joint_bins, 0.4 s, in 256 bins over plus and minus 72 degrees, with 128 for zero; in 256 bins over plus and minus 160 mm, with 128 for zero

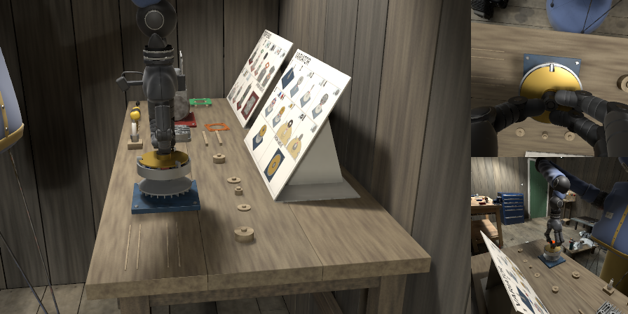R joints 119 28 -113 127 -68 15 82, 587 -66 115, 1 0 -100, -26 97 0, 8, tips 0 -17 158, 15 16 160, -15 11 160. Torso joints 572. Base. Camera 827 -1050 456, -9 94 -34, 100 9 0

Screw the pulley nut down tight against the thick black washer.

125 129 132 128 124 127 200 0 128 128 128 128 128 128 128 128 128 127 128 128 128
